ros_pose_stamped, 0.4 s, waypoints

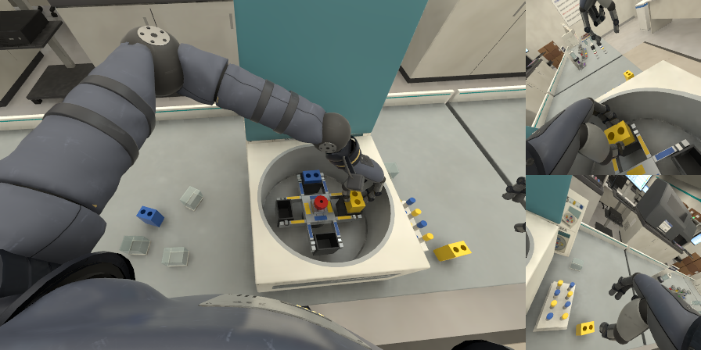R 377 -422 276, -1 0 -100, 99 -16 -1, 50, tips 15 14 124, 24 79 125, 6 79 125, -10 40 66, -21 39 60. L 405 -162 168, -16 -5 -99, -30 95 0, 27, tips 15 -25 124, 24 -66 125, 6 -67 125, -10 -42 56, -22 -42 51. Base. Camera 117 14 668, 51 11 -85, 21 -98 0
right_pose: {position: {x: 0.3774, y: -0.4223, z: 0.2761}, orientation: {x: -0.760, y: -0.649, z: 0.002, w: 0.002}}
right_gripper: {position: 0.0502}
right_thumb: {thumb_x: 0.0150, thumb_y: 0.0141, thumb_z: 0.1243}
right_index: {index_x: 0.0240, index_y: 0.0793, index_z: 0.1254}
right_middle: {middle_x: 0.0065, middle_y: 0.0793, middle_z: 0.1249}
right_ring: {ring_x: -0.0099, ring_y: 0.0403, ring_z: 0.0662}
right_little: {little_x: -0.0210, little_y: 0.0388, little_z: 0.0598}
left_pose: {position: {x: 0.4054, y: -0.1621, z: 0.1684}, orientation: {x: 0.151, y: -0.985, z: 0.013, w: 0.085}}
left_gripper: {position: 0.0272}
left_thumb: {thumb_x: 0.0147, thumb_y: -0.0245, thumb_z: 0.1242}
left_index: {index_x: 0.0235, index_y: -0.0665, index_z: 0.1253}
left_middle: {middle_x: 0.0063, middle_y: -0.0669, middle_z: 0.1251}
left_ring: {ring_x: -0.0101, ring_y: -0.0420, ring_z: 0.0561}
left_little: {little_x: -0.0220, little_y: -0.0419, little_z: 0.0509}
base: {forward: 0.0000, left: 0.0000, turn_left: 0.000}

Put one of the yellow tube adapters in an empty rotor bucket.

right_pose: {position: {x: 0.3775, y: -0.4224, z: 0.2763}, orientation: {x: -0.760, y: -0.649, z: 0.002, w: 0.002}}
right_gripper: {position: 0.0504}
right_thumb: {thumb_x: 0.0151, thumb_y: 0.0140, thumb_z: 0.1243}
right_index: {index_x: 0.0240, index_y: 0.0798, index_z: 0.1254}
right_middle: {middle_x: 0.0065, middle_y: 0.0788, middle_z: 0.1249}
right_ring: {ring_x: -0.0099, ring_y: 0.0404, ring_z: 0.0662}
right_little: {little_x: -0.0208, little_y: 0.0387, little_z: 0.0598}
left_pose: {position: {x: 0.4050, y: -0.1627, z: 0.1584}, orientation: {x: 0.151, y: -0.985, z: 0.013, w: 0.086}}
left_gripper: {position: 0.0127}
left_thumb: {thumb_x: 0.0176, thumb_y: -0.0505, thumb_z: 0.1162}
left_index: {index_x: 0.0218, index_y: -0.0530, index_z: 0.1213}
left_middle: {middle_x: 0.0054, middle_y: -0.0554, middle_z: 0.1201}
left_ring: {ring_x: -0.0106, ring_y: -0.0415, ring_z: 0.0568}
left_little: {little_x: -0.0217, little_y: -0.0419, little_z: 0.0507}
